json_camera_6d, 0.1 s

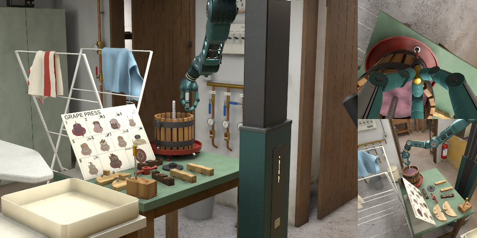R 52 -53 2558, 1 98 17, 74 11 -67, 9, tips 0 -12 152, 11 6 151, -12 7 151. Base. Camera 621, 0 -98 -18
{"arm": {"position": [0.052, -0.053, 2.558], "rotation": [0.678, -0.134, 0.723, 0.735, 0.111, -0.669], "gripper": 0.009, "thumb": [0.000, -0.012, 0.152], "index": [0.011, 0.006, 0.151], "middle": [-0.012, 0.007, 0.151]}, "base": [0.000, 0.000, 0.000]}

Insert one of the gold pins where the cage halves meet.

{"arm": {"position": [0.052, -0.051, 2.558], "rotation": [0.678, -0.134, 0.723, 0.735, 0.110, -0.669], "gripper": 0.010, "thumb": [0.000, -0.013, 0.151], "index": [0.011, 0.006, 0.151], "middle": [-0.013, 0.007, 0.151]}, "base": [0.000, 0.000, 0.000]}
